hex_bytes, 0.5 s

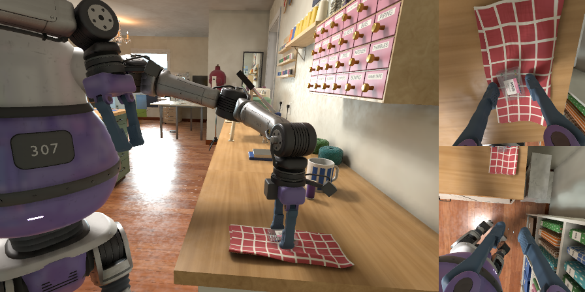R -166 112 455, 28 96 -7, -25 0 -97, 26. L 148 314 481, 0 100 1, 7 1 -100, 51. Camera 1196, 1 25 97, 100 -3 0

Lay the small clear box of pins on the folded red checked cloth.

800800800800800800BCB800800724800800800642
